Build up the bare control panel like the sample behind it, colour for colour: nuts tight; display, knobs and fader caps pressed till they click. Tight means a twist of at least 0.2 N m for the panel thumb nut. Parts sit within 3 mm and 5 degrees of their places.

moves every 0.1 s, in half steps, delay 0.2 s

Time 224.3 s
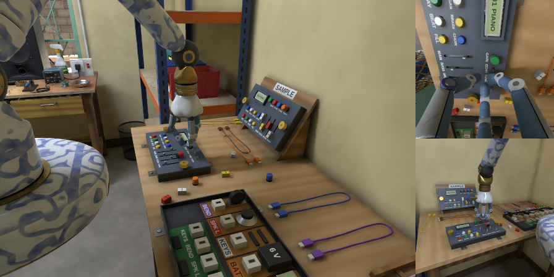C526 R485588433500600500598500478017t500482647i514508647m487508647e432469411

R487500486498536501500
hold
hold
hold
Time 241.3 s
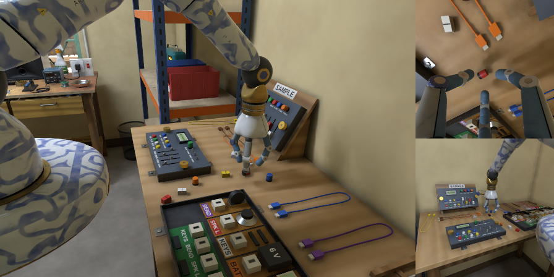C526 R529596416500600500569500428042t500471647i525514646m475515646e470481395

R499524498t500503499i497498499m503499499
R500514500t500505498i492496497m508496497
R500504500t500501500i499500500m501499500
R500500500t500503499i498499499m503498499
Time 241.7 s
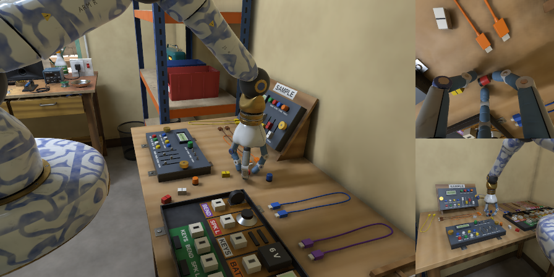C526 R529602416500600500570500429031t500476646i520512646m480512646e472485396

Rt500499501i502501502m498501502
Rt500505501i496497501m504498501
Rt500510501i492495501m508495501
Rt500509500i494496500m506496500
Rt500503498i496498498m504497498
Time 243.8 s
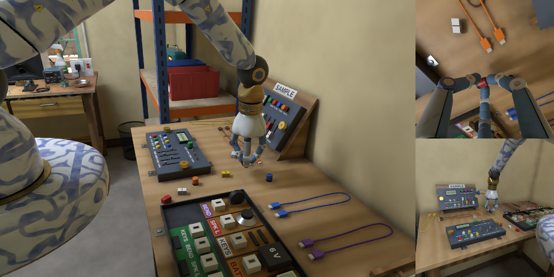C526 R528593418504600507575502434013t500483646i510506644m487508646e469477391

R488498536542462466500t500508496i497498499m507491495
R490498535541462464500
R490496535541462460500i498499500
R493494538542466457500e575618324
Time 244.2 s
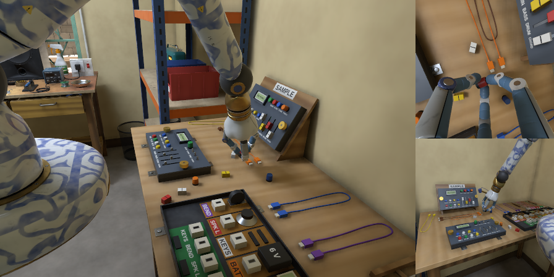C526 R526592426518590538591499458012t500483646i510505644m487507646e477471370

R494494540542468457500e557644348
R492500541541468455500
R492506536539474454500
R494520527529484467500
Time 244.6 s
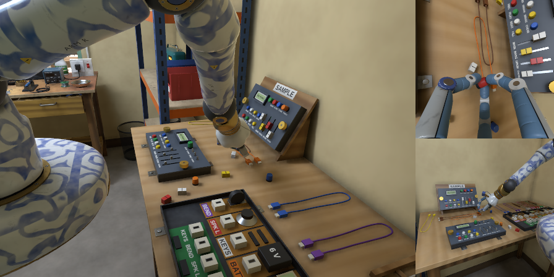C526 R524592436528568568596479481012t500484645i510506645m487507646e492492337

R496532515518490481500
R499526507
Rt500506498i501500500m506492496
R498502501t499505498i502501500m504494497
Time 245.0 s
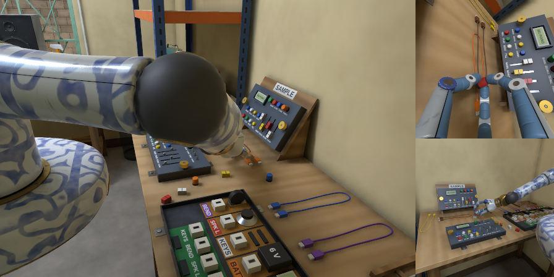C526 R522595443531545584590459488012t500484645i510506645m487507646e494523322

Rm505493497
Rt500504499i498500499m504496498
Rt500503498i499500499m503497498
Rt500503499
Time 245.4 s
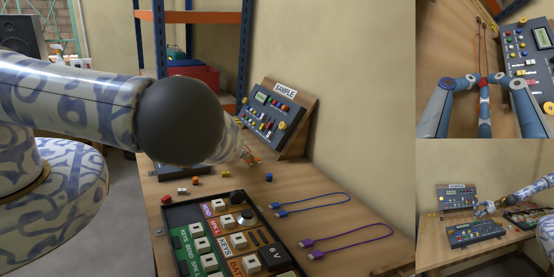C526 R522596443531544584590458488014t500483646i512506645m487507646e493526321

Rm503496498
R498498501
hold
hold
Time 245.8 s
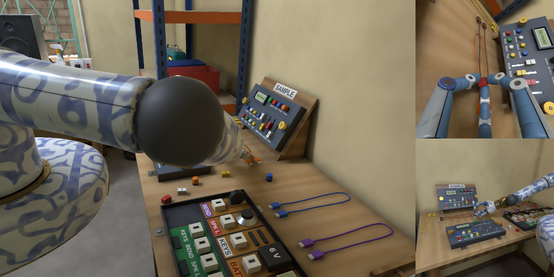C526 R522596443531544584590459488014t500483646i511506644m487508646e493526321

hold
R494504501506500495500
R488506503512500492500
R493506503511500495500
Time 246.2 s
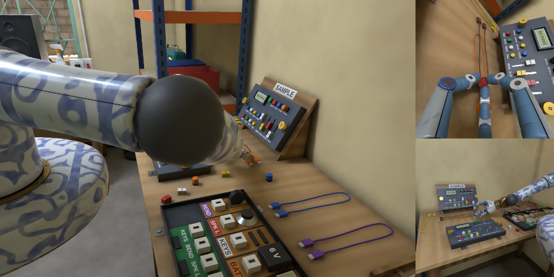C526 R522596443531543585590458488014t500483646i511506644m487508646e493526321

R498508501
hold
hold
R500500500
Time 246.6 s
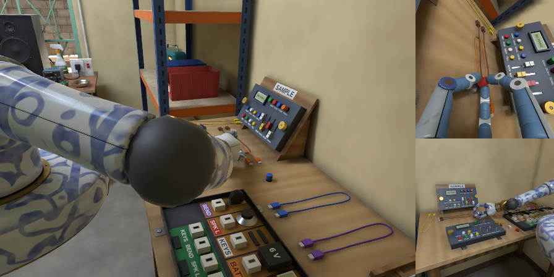C526 R521597444533537587589456485014t500483646i511506644m487508646e491536318

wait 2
R500500500
R502502499
Rt500504498m502496498
R500502500
hold
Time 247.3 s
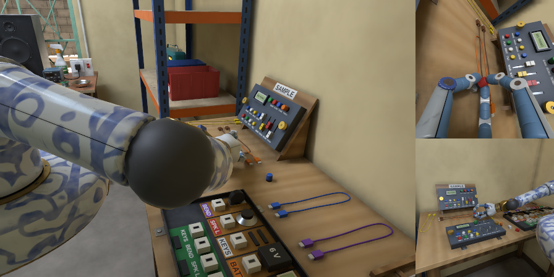C526 R521598444533537587589456485014t500483646i511506644m487508646e491536318

R500502500
R500502500
R500502500
Rm502495499
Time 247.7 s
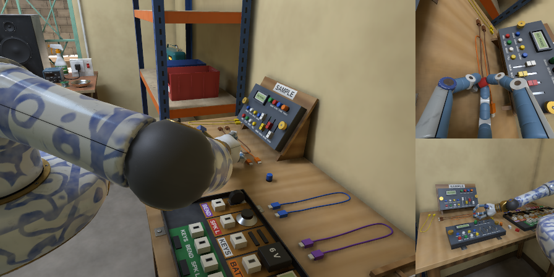C526 R521598444533537587589456485014t500484646i511506644m487508646e491537318

Ri499499500m503494498
Rt500505498i497498499m504494497
hold
hold
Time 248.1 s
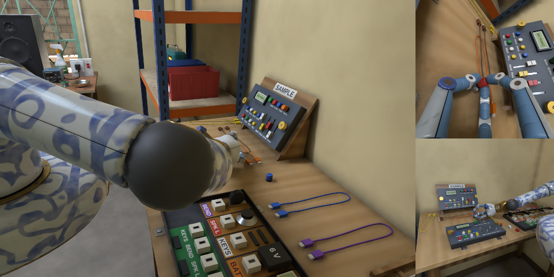C526 R521598444533537587589456485013t500484646i511506644m487508646e491537318

Rt500504498i499499499m503495498
Rt500501500i499500500m501498500
Rt500499500i501500500m499500500
Rt500499500i501501500m499501500
Rt500499500i501501500
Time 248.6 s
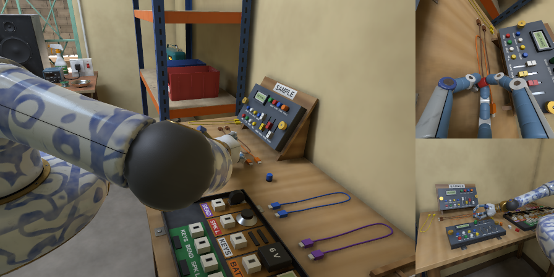C526 R521598444533537587589456485013t500483646i510506644m487508646e491537318

Ri501501500m499500500
Rt500498500i502501500m498501500
Rt500496500i504502500m497501500
R500498500i504502501m497502500
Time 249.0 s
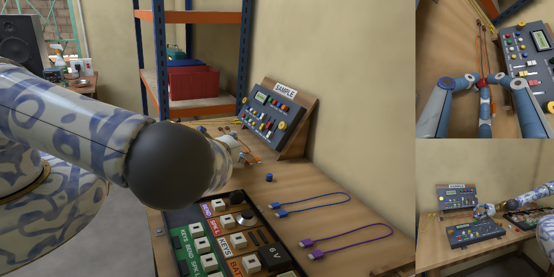C526 R521598444533537587589456485016t500482646i511506644m486509646e491537318

Ri505503501m496502500
Rt500498500i506504502m496502500
R500496500t500495501i508505502m494503501
R500494500t500497501i505503502m497502501
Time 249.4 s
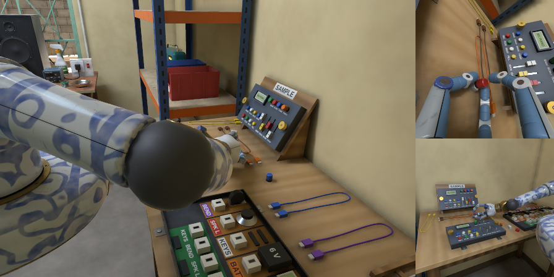C526 R521598444533537587589456485024t500478646i515509645m482511646e491537318

R500492500t500493501i507504501m494503501
R500492500t500495500
Rm496502500
Ri502501500
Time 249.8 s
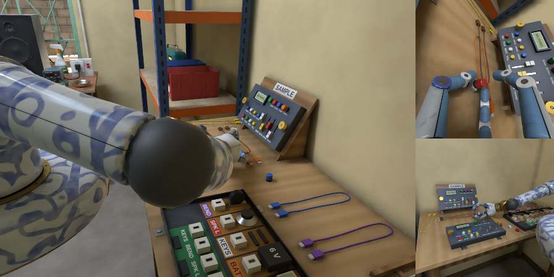C526 R521597444533537587589456485037t500473647i523513647m477513647e491536318

Rt500499500
hold
R500498500498500501500
R498486501494500501500
R498476501486502504500
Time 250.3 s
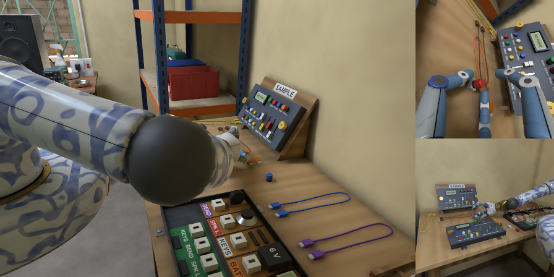C526 R521597444533537587589456485045t500469647i526515647m473515647e491535318

R499480503471502509500
R498488505457502512500
R499490507451502513500
R500490504449502514500
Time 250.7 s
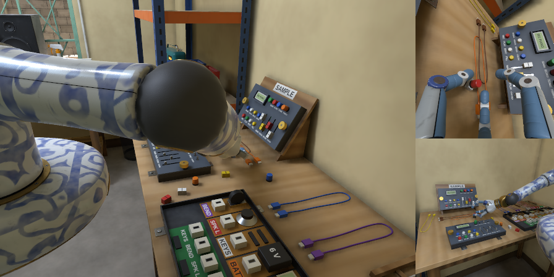C526 R521594443532548582590458490045t500469647i527515647m473515647e495518325

R500490504450502516500
R502488505451502518500
R503486507453500517500
R504484509454500519500
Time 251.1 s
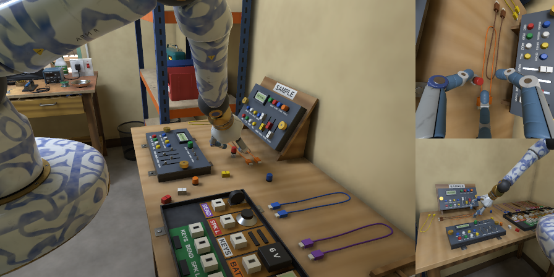C526 R520594443526577559594466503046t500469647i527515647m473515647e488483357

R505486506452498519500
R504488505452498519500t500503500i498499500m502499500
R505494502452498519500t500504499i496497499m504498499
R504498500454498520500t500502500i498499500m502499500
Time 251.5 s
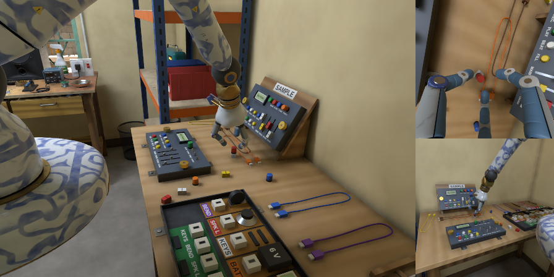C526 R521591444513595530598482512046t500469647i527515647m473515647e468474390

R504500498471498513500t500501500
hold
R501500497496500500500
hold
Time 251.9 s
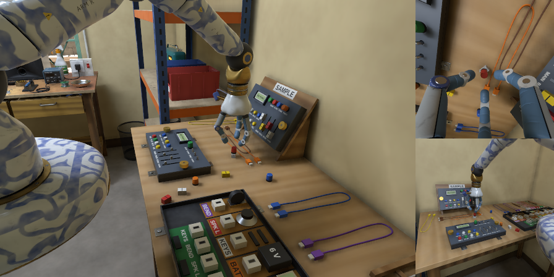C526 R522590443500600502599500516040t500472647i524514647m476514647e465484403

R500500500500500500500
hold
hold
R501516502t500503500i497498500m503498500
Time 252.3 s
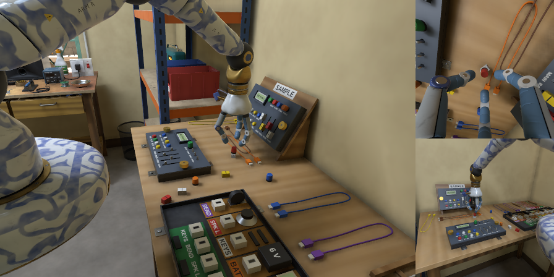C526 R522590443500600500599500516040t500472647i524514647m475514647e465485404

R501530502t500505500i495497500m504497500
R501536502t500505500m504497500
R500532500t500502499i497498499m503498499
R500518500t500506498i492495497m509495497
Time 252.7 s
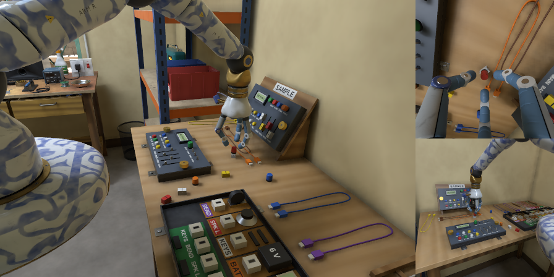C526 R522593443500600500599500516035t500475647i522513647m478513647e465487404

R502504499t500505500i496498500m504498500
Rt500503501m503499501
Rt500502501i498499501m502499501
Rt500504500i497498500m503498500
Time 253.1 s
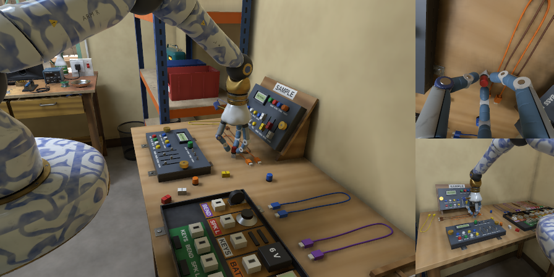C526 R522598443500600500599500516021t500481646i516509645m484509645e466490405

Rt500505500i496498500m504498500
Rt500505500i496498500m504498500
Rt500501500i496498500m502499500
Rt500504498i495497497m505497497
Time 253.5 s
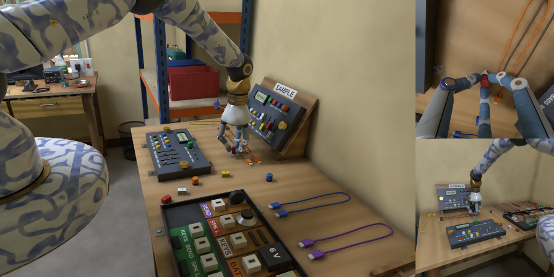C526 R522598443500600500599500516015t500485647i514508646m486508646e466490405

Rt500509495i489493493m511493493
Rt500513493i484491490m516491490
R500496500i485491491
R498476501
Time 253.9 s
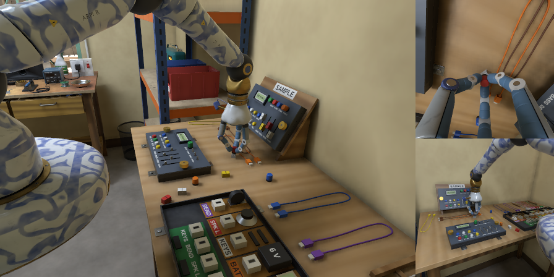C526 R522598443500600500599500516012t500486646i512507646m488507646e466490405

R490454498
R452448491
R412454485
R384472482
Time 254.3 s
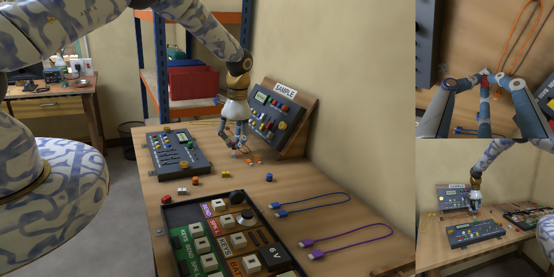C526 R521593443500600500599500516011t500487646i512507646m488507646e465486404

R377490480
R400500483
R431502487
R464502494
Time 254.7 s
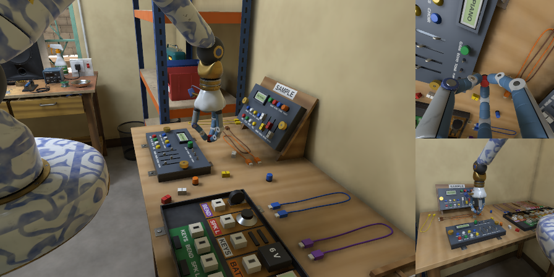C526 R499586440501600501599499516011t500487646i512507646m488507646e451469401

R488500499
hold
hold
R497508499
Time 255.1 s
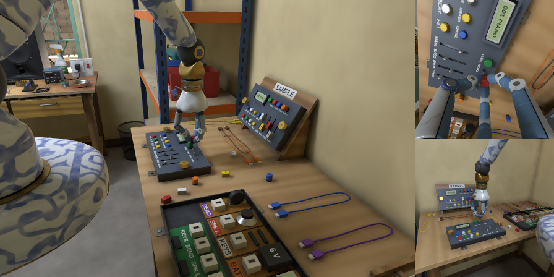C526 R490586438500600500599500516011t500487646i512507646m488507646e446465401

R496518500
R497520499
R500520500
R500518500
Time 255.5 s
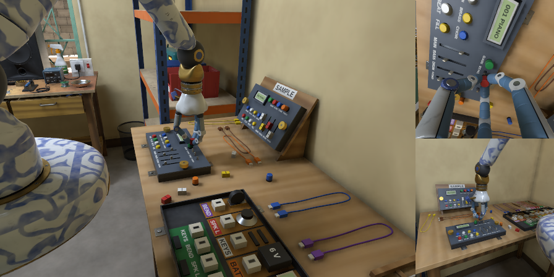C526 R489589438500600500599500516011t500487646i512507646m488507646e447466401

R500516500
R500512500
R500510500t500509496i489493494m511493494
Rt500503499i496497498m504498498
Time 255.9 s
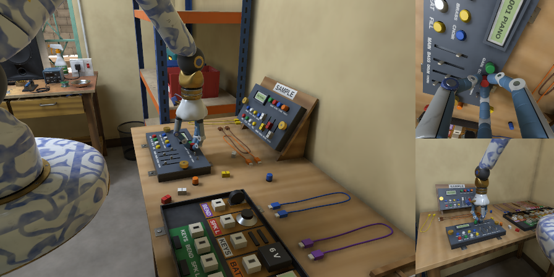C526 R489593438500600500599500516011t500487646i512507646m488507646e448469403

Rt500499500i501500500m499500500
Rt500499500i501501500m499501500
Rt500498500i501501500m499501500
Rt500498500i502501500m498501500
Rt500495500i505503500m496502500
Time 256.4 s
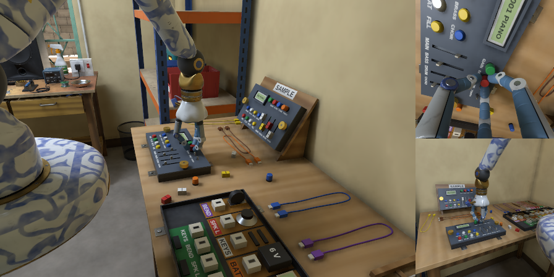C526 R489594438500600500599500516015t500484647i513508646m486508646e449469403

Rm496502500
hold
Rt500498500
hold
hold
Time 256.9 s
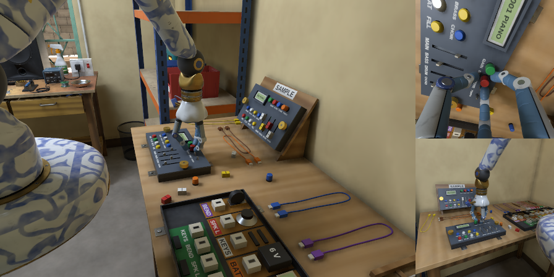C526 R489594438500600500599500516025t500479647i518511646m482510646e449469403

hold
R500488500
R500478500
R502476499
R504480498t500503500i498498500m502499500
R503486501t500505500i496497500m504498500
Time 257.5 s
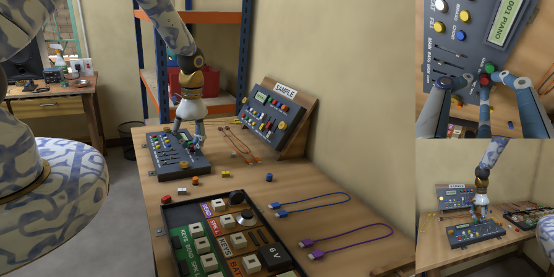C526 R489591438500600500599500516026t500479647i518511647m482510646e448468402

R502492499t500505500
Rt500505500i496498500m504498500
R500500500t500505500i496498500m504498500
Rt500505500i496498500m504498500
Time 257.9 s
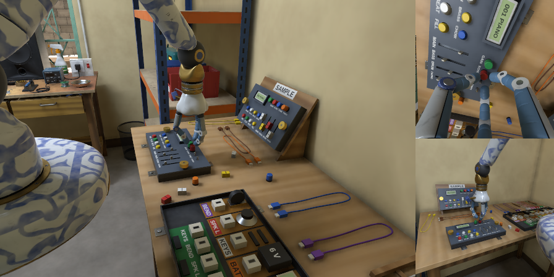C526 R490588438500600500599500516019t500483647i515509647m485509646e447466401

Rt500505500i495497500m504498500
Rt500505500i495497500m504497500
Rt500505500i495497500m504497500
Rt500505500i495497500m504497500
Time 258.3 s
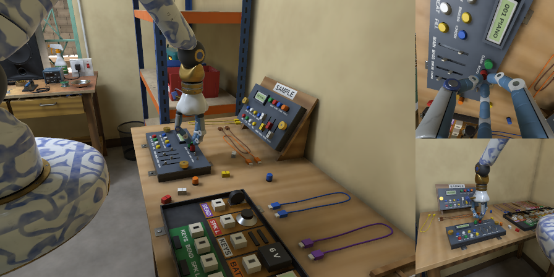C526 R490588438500600500599500516008t500489647i511506647m489507647e447466401

R499502498t500504500i495497500m505497500
R499504498t500502499i497498499m502499499
R500506500t500506497i493496496m506497497
R500508500m506496496
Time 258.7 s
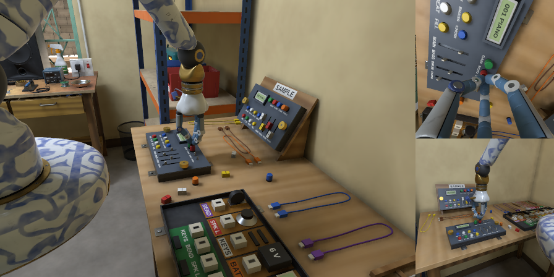C526 R490589438500600500599500516000t500493648i507504648m492504648e447466401

R502512499i493496496
R500516500
R499522498t500513493i485491490m515491490
R501526497t500520488i476485481m524486482
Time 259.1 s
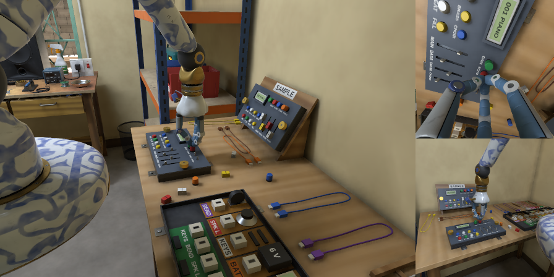C526 R490590438500600500599500516000t500493647i506504647m493504647e448467402

Rt500518490i478487484m521487485
Rt500513494i484490490m516490490
Rt500509496i490493494m511494494
Rt500506498i492494496m508495496
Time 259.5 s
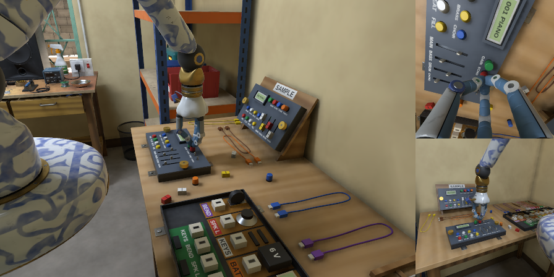C526 R490590438500600501599500516000t500495646i505504646m493504647e448468402

R500520500
R500508500t500506497
R504496498
R517492490t500501498i497497497m504497496
R539490480t500492499i505502498m495502498
R568494465500498500500t500486499i512506499m489506499
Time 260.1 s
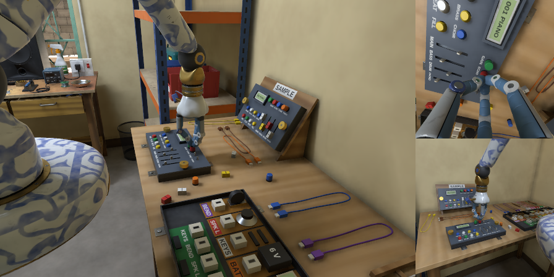C526 R490590438500600500599500516000t500494647i506504647m493504647e448467402

R595498453t500487500
R610500447m492505501
R614500442
R616500441
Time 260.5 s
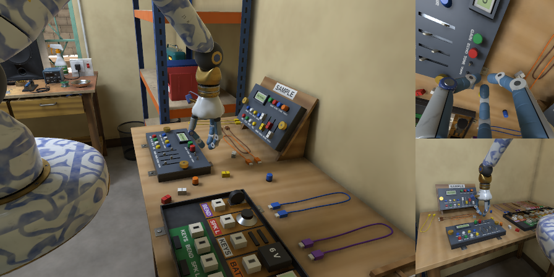C526 R504589431500600500599500517018t500482646i514508646m485508646e456469398

R616502441
R611504444499498498500
R601510451
R567524468
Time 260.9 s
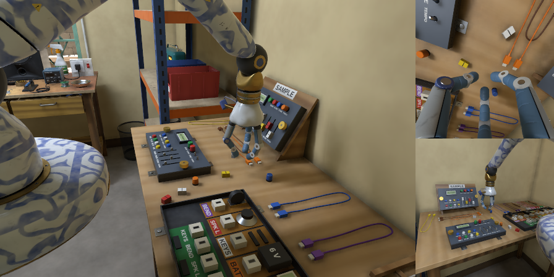C526 R529589418499600500598501517026t500479646i518510646m482510646e470477391

R528534485
R507524497
hold
hold
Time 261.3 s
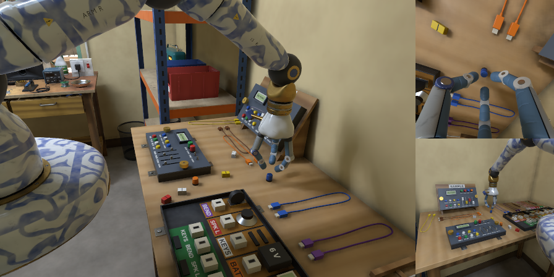C526 R544594411499600500598501518026t500479646i518510646m482511646e480488387

hold
R497512499
R497526499
R499532498
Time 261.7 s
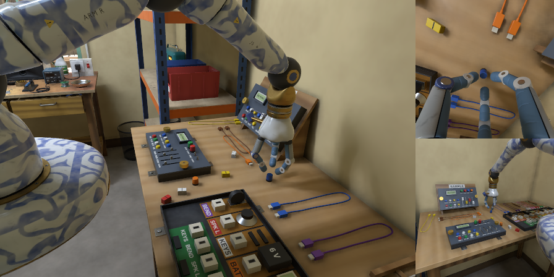C526 R544595411500600500598500518026t500479646i518510646m482511646e480488387

R500528500t500502500i498499500m502499500
R500516500t500505500i496498500m504498500
hold
Rt500505500i496498500m504498500
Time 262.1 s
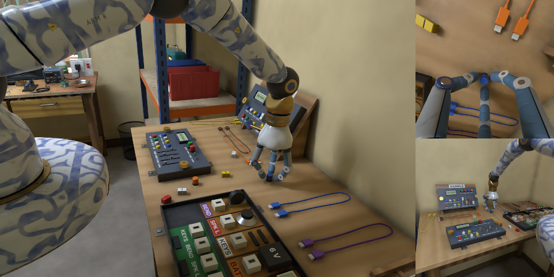C526 R544601410500600500598500518025t500479646i518510646m482510646e481492388

Rt500505500i496498500m504498500
Ri496498500m504498500
Rt500501500i499499500m501499500
Rt500505497i493496496m507496496
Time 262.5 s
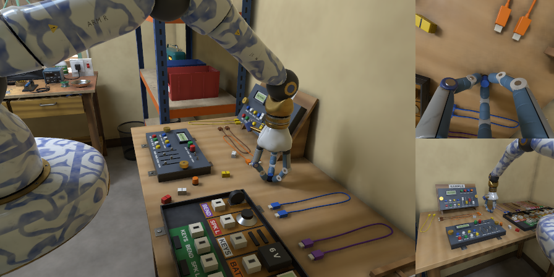C526 R544601410500600500598500518015t500485647i513508647m486508647e481492388

Rt500510495i487492492m513492492
Rt500513493i484490490m516491490
R500496500
R499478498
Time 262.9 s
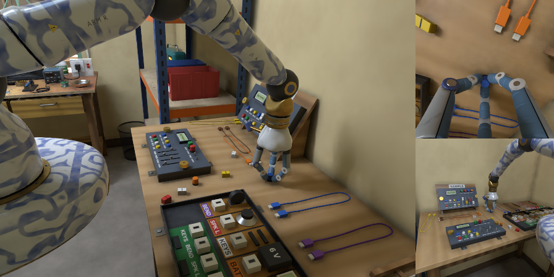C526 R544601410500600500598500518012t500487646i512507646m487507646e481492388

R494456501t500511494
R470436511
R443432524
R411456536
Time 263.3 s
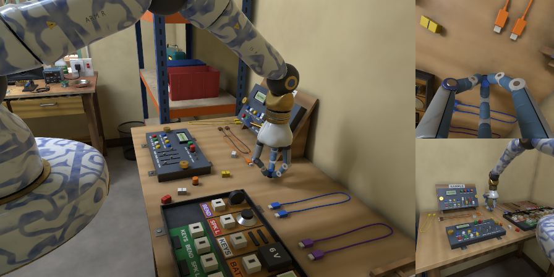C526 R544597410500600500598500518011t500487646i512507646m488507646e480489387

R387484546e430442529
R376496551e429452532
R374498552501502502500e432458528
R382498549
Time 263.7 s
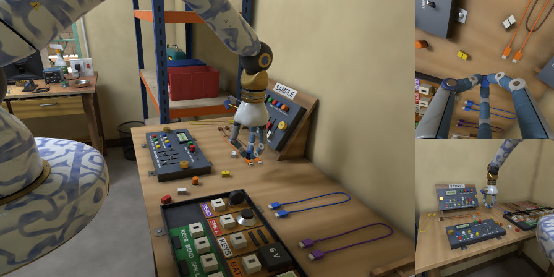C526 R526587418501600500598499518011t500487646i512507646m488507646e467474391

R389500545
R413500535
R442500522499502503500
R472500510
